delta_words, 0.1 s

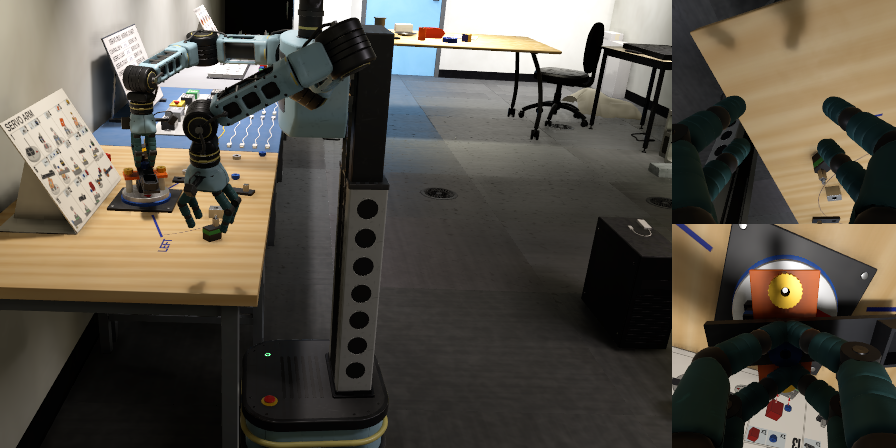R -485 561 1783, 0 100 0, 39 0 -92, 0, tips 19 -3 129, 19 6 131, -19 7 132, -19 1 127. L -231 538 1333, 4 98 17, -97 0 23, 54, tips 19 35 131, 19 -35 131, -19 -35 131, -19 35 131. Base. Camera 674, 2 37 93, 100 -6 0

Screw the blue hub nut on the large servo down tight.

R right 0 cw 23t499522485i500465472m500462469r500528477 L right 0 open 1t500499500i500500500m500500500r500500500 B500500500
